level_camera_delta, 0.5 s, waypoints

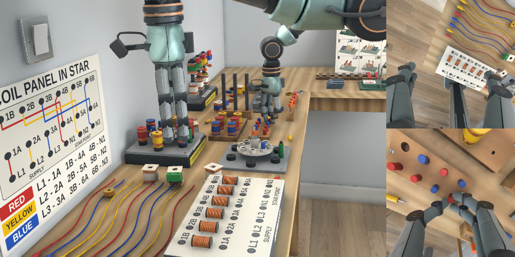R 238 455 1391, 0 100 0, -32 0 95, 2, tips 0 -11 145, 12 11 147, -12 5 145. L -46 207 664, 0 100 0, -13 0 99, 126, tips 0 75 145, 12 -74 147, -12 -74 147. Base. Camera 1288, -2 32 95, 100 5 0

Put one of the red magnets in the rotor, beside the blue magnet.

R499476495500500501498t500505499i500494498m500498499 L500500500 B500500500
